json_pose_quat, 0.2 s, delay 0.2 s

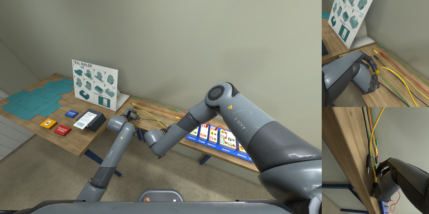R 452 -123 6, -10 -72 -69, 92 -33 21, 3, tips 17 32 108, 25 59 109, 6 44 75, -13 40 67. L 573 155 47, 38 -60 -70, -74 -65 16, 0, tips 16 -36 108, 25 -56 109, 6 -45 64, -14 -43 56. Base. Head 0 48. Camera 128 0 625, 67 0 -74, 0 -100 0
{"right": {"position": [0.452, -0.123, 0.006], "rotation": [0.300, 0.773, 0.495, -0.259], "gripper": 0.003, "thumb": [0.017, 0.032, 0.108], "index": [0.025, 0.059, 0.109], "middle": [0.006, 0.044, 0.075], "ring": [-0.013, 0.040, 0.067]}, "left": {"position": [0.573, 0.155, 0.047], "rotation": [0.224, 0.853, -0.351, 0.315], "gripper": 0.000, "thumb": [0.016, -0.036, 0.108], "index": [0.025, -0.056, 0.109], "middle": [0.006, -0.045, 0.064], "ring": [-0.014, -0.043, 0.056]}, "base": [0.000, 0.000, 0.000], "head": [-0.001, 0.836]}

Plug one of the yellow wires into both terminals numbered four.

{"right": {"position": [0.450, -0.123, 0.003], "rotation": [0.298, 0.772, 0.497, -0.262], "gripper": 0.000, "thumb": [0.018, 0.035, 0.106], "index": [0.025, 0.054, 0.107], "middle": [0.006, 0.044, 0.074], "ring": [-0.013, 0.040, 0.066]}, "left": {"position": [0.574, 0.155, 0.047], "thumb": [0.020, -0.048, 0.101], "index": [0.024, -0.044, 0.102]}}
